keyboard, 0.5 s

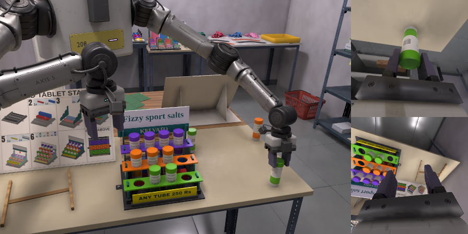R -170 335 643, 0 100 1, -76 0 -65, 60. L 388 590 887, 3 99 -17, 98 0 20, 40. Base. Camera 695, 1 42 91, 100 -2 0

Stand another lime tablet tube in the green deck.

L> a22 r50 s4 e4 x6
